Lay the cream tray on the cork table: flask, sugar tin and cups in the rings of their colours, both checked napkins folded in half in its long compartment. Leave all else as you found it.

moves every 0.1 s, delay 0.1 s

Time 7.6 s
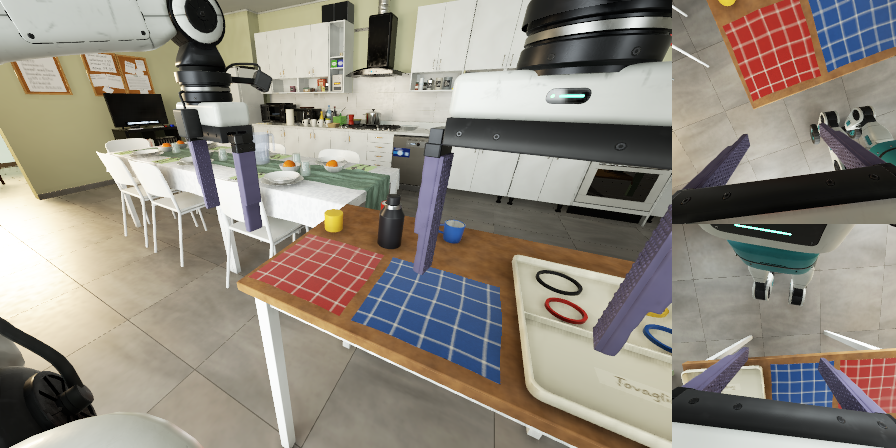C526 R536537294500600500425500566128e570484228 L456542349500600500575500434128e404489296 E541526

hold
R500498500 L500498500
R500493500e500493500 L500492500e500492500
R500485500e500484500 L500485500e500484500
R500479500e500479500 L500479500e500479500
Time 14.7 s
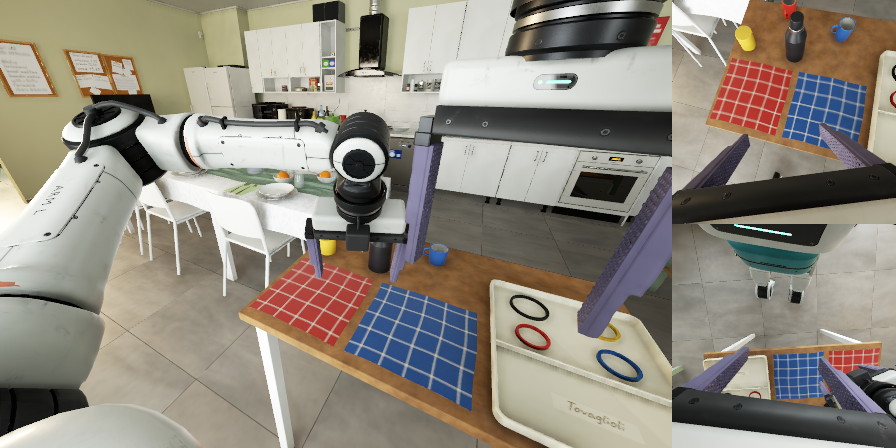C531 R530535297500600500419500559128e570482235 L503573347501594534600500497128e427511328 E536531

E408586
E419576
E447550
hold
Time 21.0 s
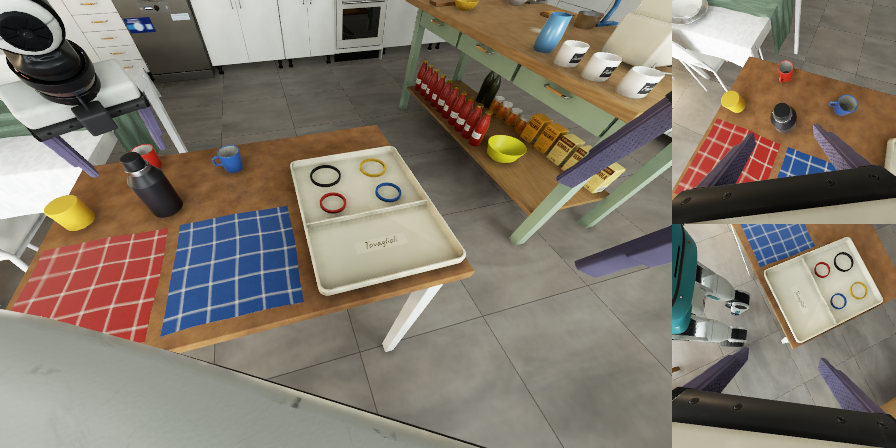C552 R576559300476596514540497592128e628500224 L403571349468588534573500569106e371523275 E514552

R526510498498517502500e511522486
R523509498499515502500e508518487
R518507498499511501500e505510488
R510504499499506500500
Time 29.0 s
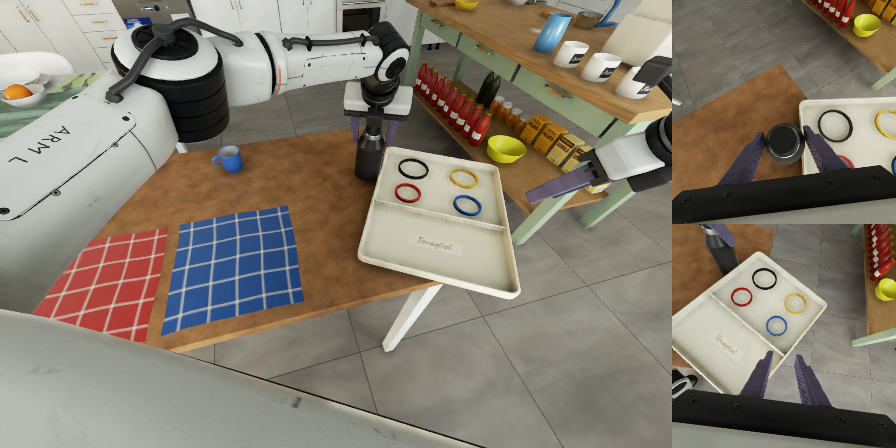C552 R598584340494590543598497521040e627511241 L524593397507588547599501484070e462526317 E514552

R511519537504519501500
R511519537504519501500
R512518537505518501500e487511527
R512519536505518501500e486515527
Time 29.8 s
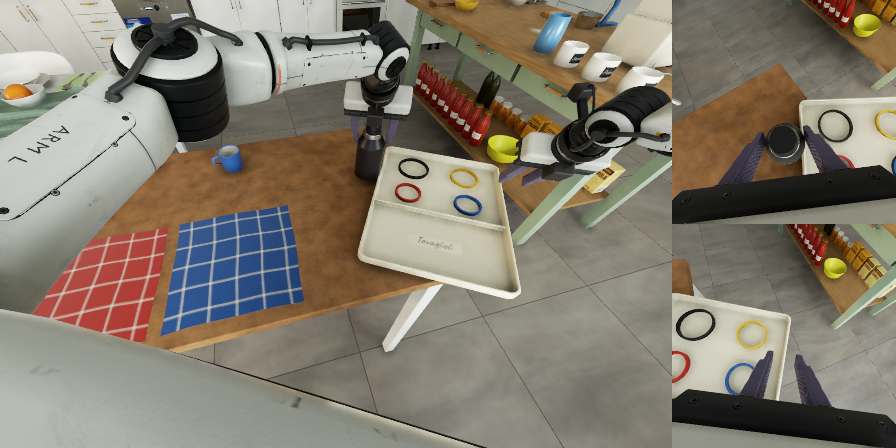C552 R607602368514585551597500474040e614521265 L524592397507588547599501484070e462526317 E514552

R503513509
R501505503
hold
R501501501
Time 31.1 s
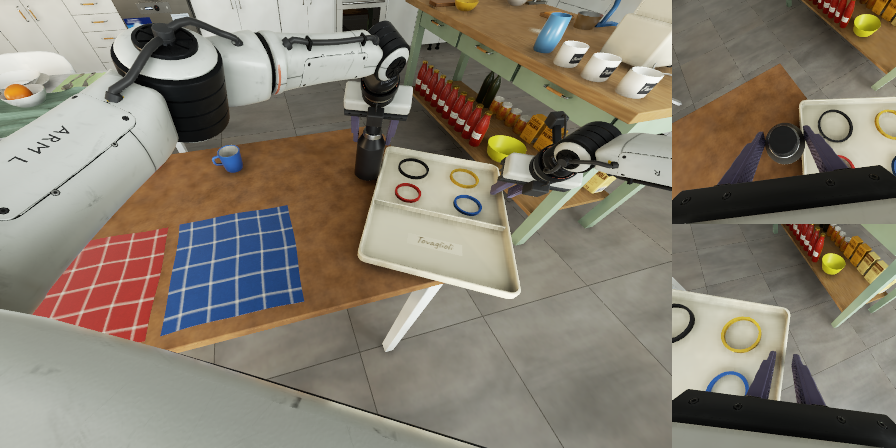C552 R608614371515585551596500473030e612527269 L524592397507588547599501484070e462526317 E514552

hold
R501501501
hold
hold
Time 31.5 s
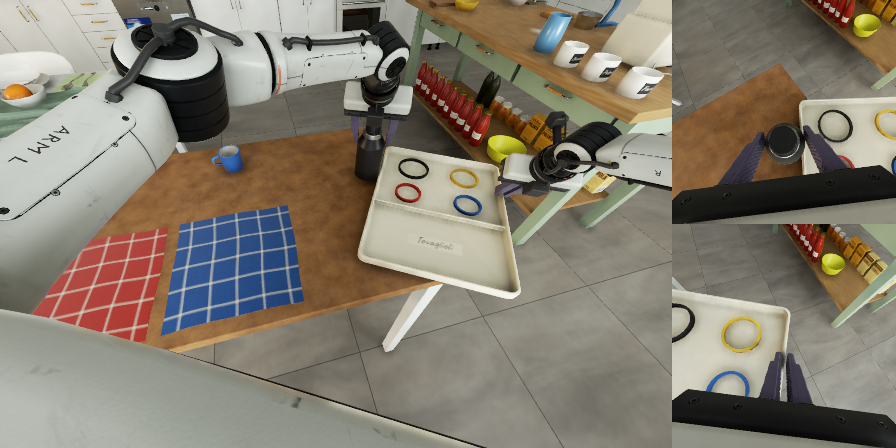C552 R608614371514585551596500473006e612527269 L524592397507588547599501484070e462526317 E514552

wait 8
L501508498
L502505498
L502502498
L502501499498500499522
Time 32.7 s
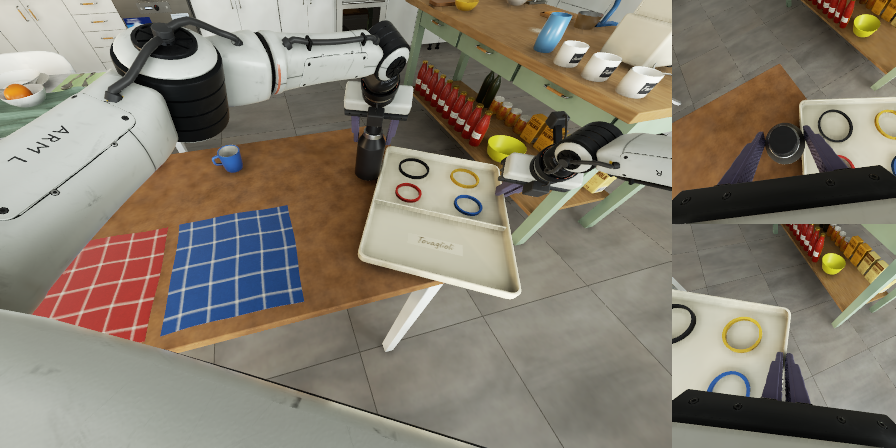C552 R608614370514585551596501472006e612527268 L524592396507588547599501484070e462525317 E514552

L501501499
hold
hold
hold
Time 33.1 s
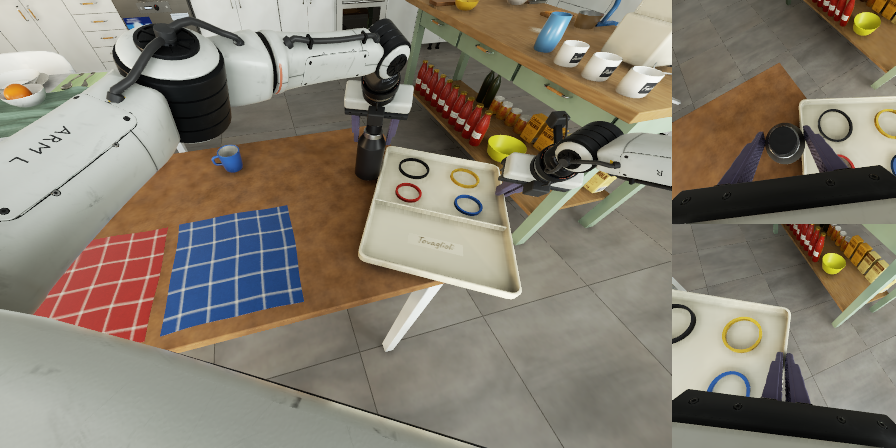C552 R608614370514585551596501473006e612527268 L525592396507588546599500483086e462526317 E514552

hold
hold
L499501500
L500502500
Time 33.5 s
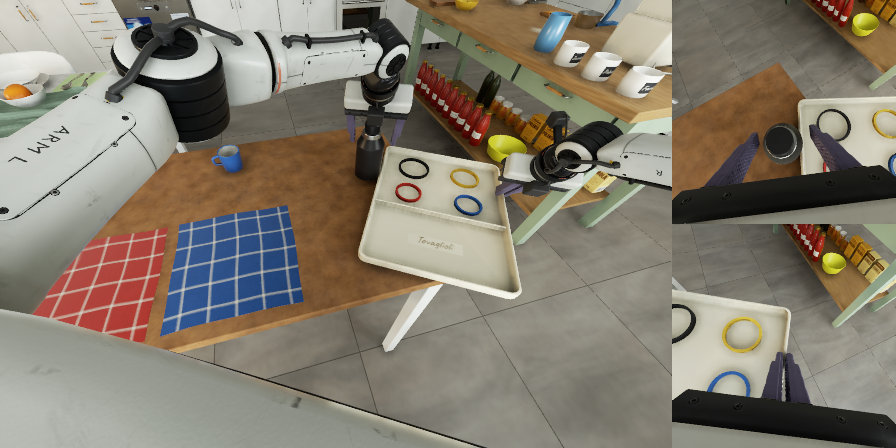C552 R608614370514585551596501473006e612527268 L524592396508589546599500484092e462526317 E514552

L499509501
L499516501
L499520501
L500521501
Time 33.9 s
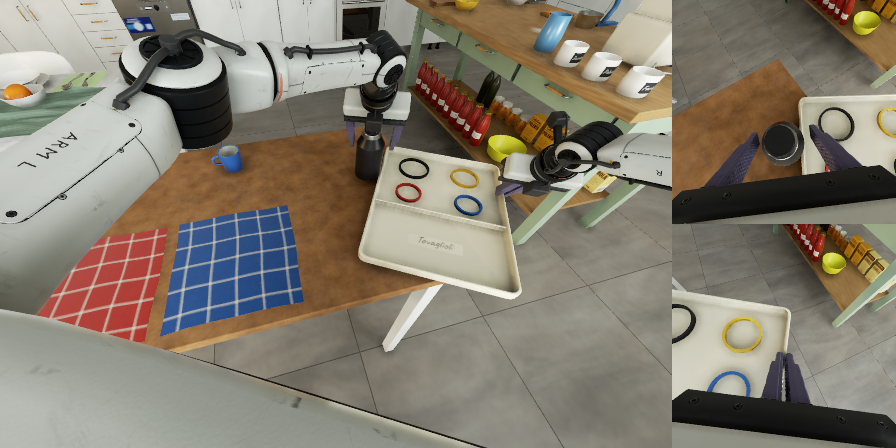C552 R608614370514585551596501473006e612527268 L524598396508589546599500484092e462529317 E514552

L500520501
L499517501
L499509501
L500503500
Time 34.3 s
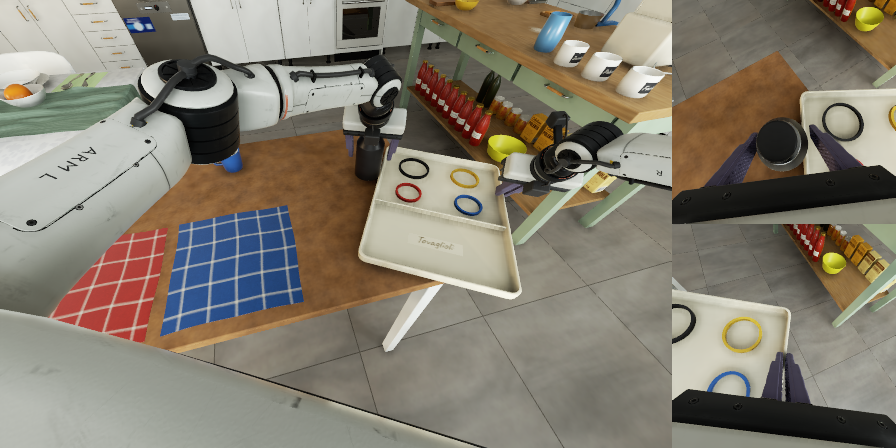C552 R608614370514585551596501473006e612527268 L524605397508589546599500484092e463533317 E514552

hold
L500501500500500500460
L500500500500500500460
L500500500500500500460
L500500500500500500470
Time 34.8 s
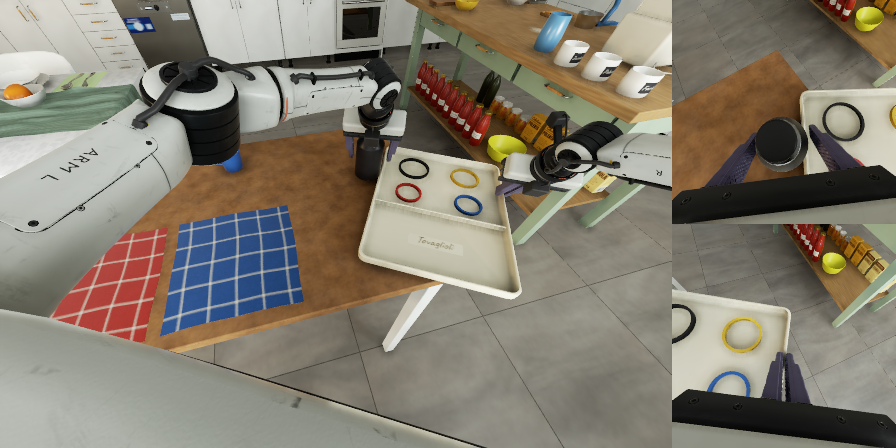C552 R608614370514585551596501472006e612527268 L524605397508589546599500484072e463533317 E514552

hold
L501500500
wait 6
L501499500
Re499499501 L499491500e498491501
L498481500
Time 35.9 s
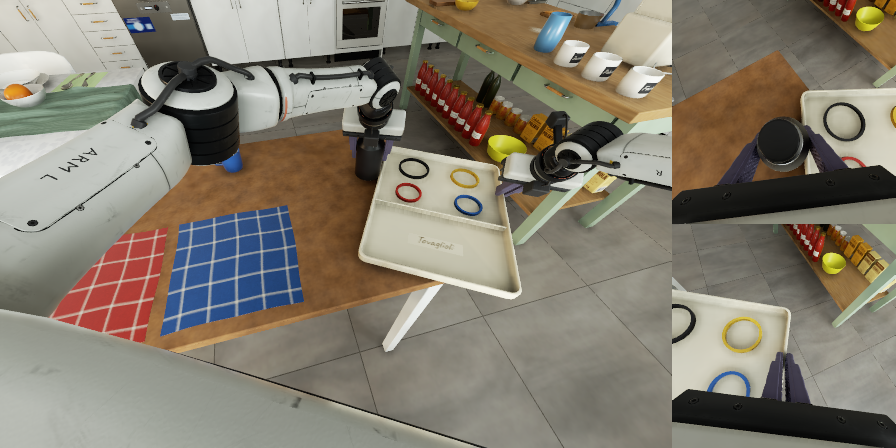C552 R608614370514585551596501472006e612527268 L524605396508589546599500484071e462532317 E514552

L495471501
L494468501
L494472501
L496480500
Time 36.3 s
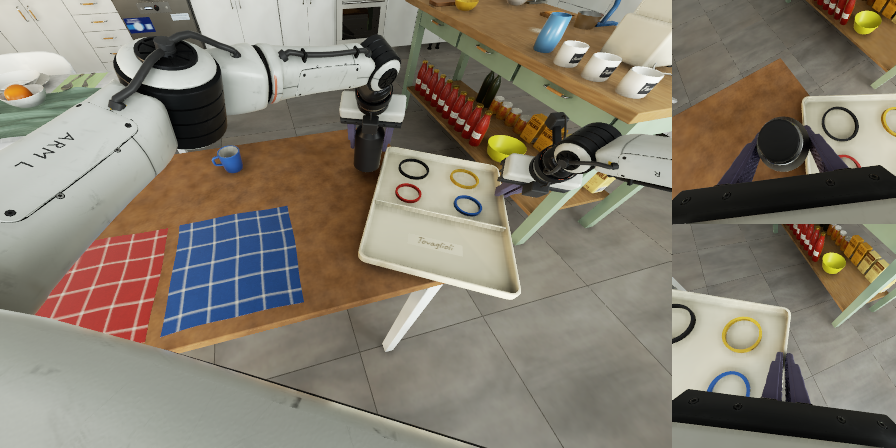C552 R608614370514585551596501472006e612527268 L522594397508589546599500483071e459526318 E514552

L498489501
hold
hold
hold
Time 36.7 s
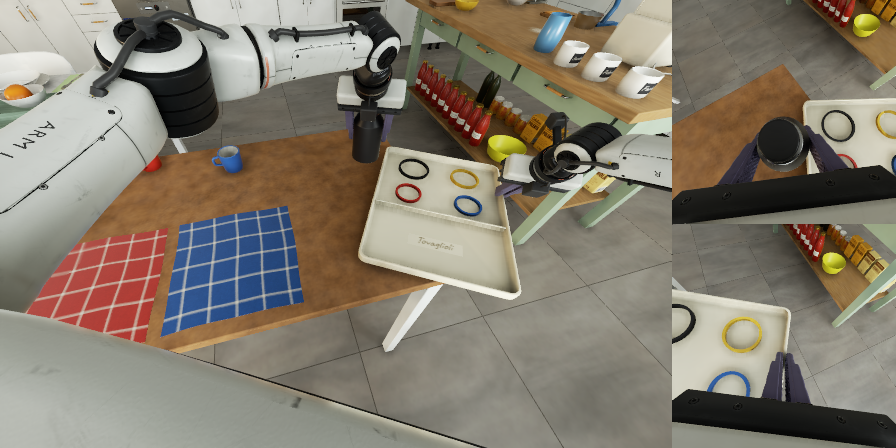C552 R608614370514585551596501472006e612527268 L521591397508589546599500484071e458525318 E514552

R492500506500497499500 L490497497
R483499511500495499500 L479496495
R476499514501493500500 L473495495e467489503
R475499514500493500500 L473495494e471489502
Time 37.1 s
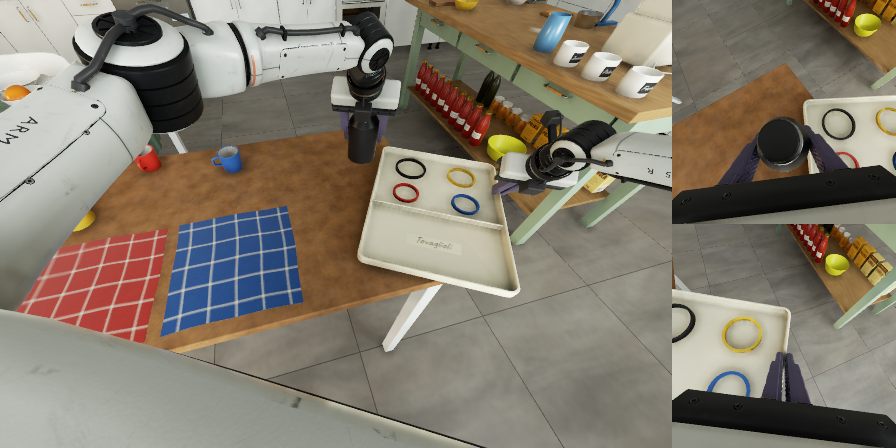C552 R604614373512585551597500477006e609528271 L515590396508588546599500484071e449522319 E514552

R476500513500494500500 L475495493e471491500
R475500513500494500500 L474495494
R474501512500494500500 L473495495
R474501511500494500500 L474496494
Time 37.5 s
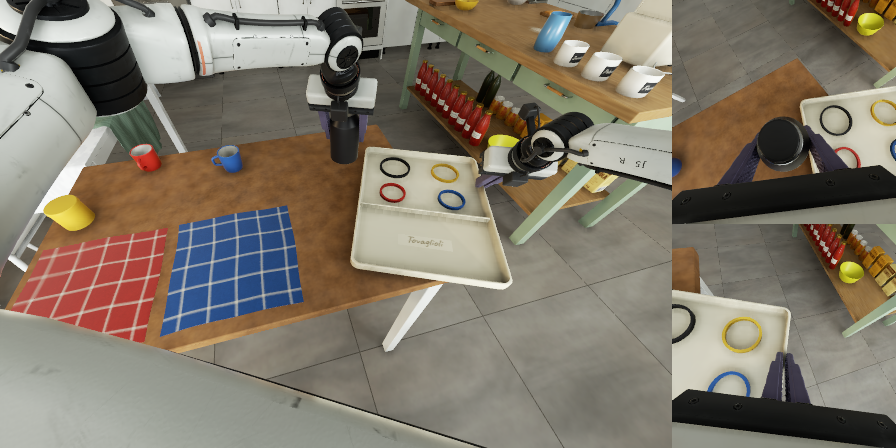C552 R595613379507585552599500487006e604530275 L503588393508588546599500483071e436519319 E514552

R473502511500493500500 L475496494
R472502510500493500500 L474496494
R472502509500494501500 L474495494
R472503509500494501500 L474495495e476493493
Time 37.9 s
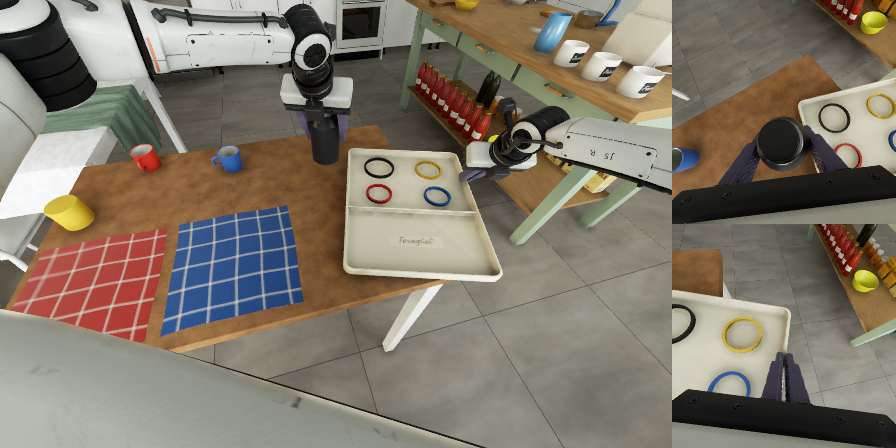C552 R585613384502585553600499496006e598532279 L492587391508588546599500484071e424518317 E514552

R472503508500494501500 L474496495
R471503507500493501500 L474496494
R472504507500494501500 L476496495
R475504506500495501500 L479496496
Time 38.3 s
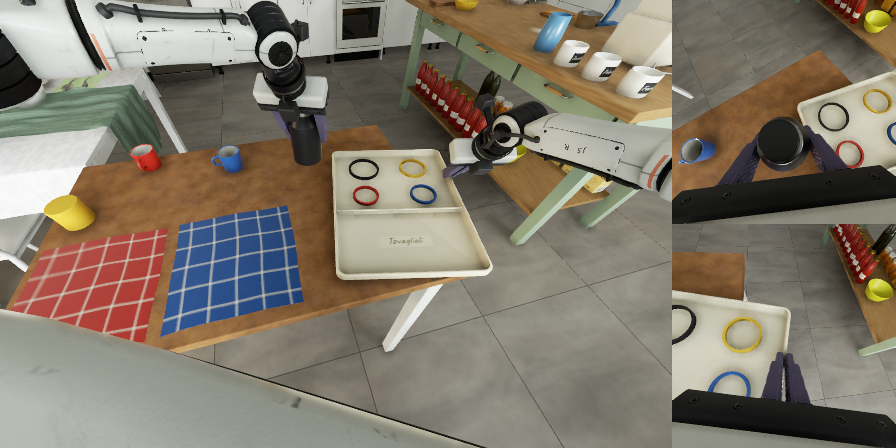C552 R576613387498585553600500505006e594534281 L482586389508588546599500483071e416516314 E514552

R483504503 L487498497
R491504501500498501500 L496498499
hold
hold
